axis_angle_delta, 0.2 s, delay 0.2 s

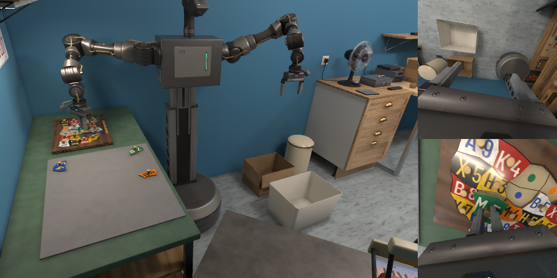R 120 -615 72, 0 0 -100, -75 -67 0, 15. L 360 522 257, 0 0 -100, 0 -100 0, 110. Base. Camera 1589 -471 718, -82 33 -46, 35 93 4

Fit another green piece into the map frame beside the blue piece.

right position: -0.7 -0.1 -2.6; rotation: 0.00 -0.02 1.00 4.3; gripper: 1.0
left position: 0.0 0.0 0.0
base: 0.0 0.0 0.0
